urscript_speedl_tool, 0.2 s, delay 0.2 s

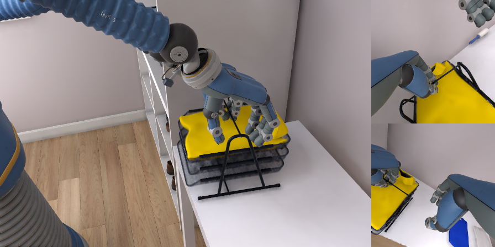R 96 567 743, -1 100 0, 97 1 25, 61, tips 27 31 198, 37 118 199, 7 118 199, -22 118 194. L 102 675 990, 21 98 4, -98 21 -6, 0, tips 27 -64 198, 37 -88 200, 7 -84 200, -22 -85 194. Camera 920, -3 58 81, 100 6 0

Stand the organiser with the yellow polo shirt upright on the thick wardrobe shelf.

speedl(in_tool([0.000, 0.002, 0.001, 0.00, 0.00, 0.00]), a=5) # right
rq_move(155) # right
set_thumb([0.000, 0.000, 0.000]) # right
set_index([0.000, 0.000, 0.000]) # right
set_middle([0.000, 0.000, 0.000]) # right
set_ring([0.000, 0.000, 0.000]) # right
speedl(in_tool([0.001, -0.008, -0.047, 0.00, 0.00, 0.00]), a=5) # left
rq_move(255) # left
set_thumb([0.007, -0.043, -0.020]) # left
set_index([0.001, 0.025, -0.016]) # left
set_middle([0.000, 0.012, -0.009]) # left
set_ring([0.000, 0.008, -0.004]) # left
